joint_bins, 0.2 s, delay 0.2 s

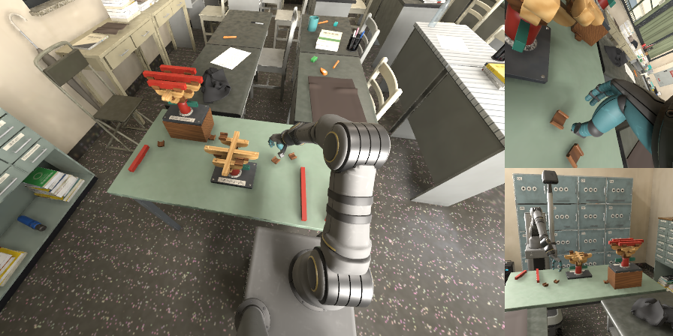R joints -7 39 6 99 54 15 -89, 552 154 106, 8 -10 -99, 68 74 -2, 48, tips 13 9 104, 18 70 105, 4 70 105. Torso joints 584. Base. Head 10 57. Camera 9 171 763, 54 9 -84, 17 -98 0

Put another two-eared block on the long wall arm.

129 136 127 120 124 136 128 151 128 128 128 128 128 128 128 128 128 128 128 128 128 128 128
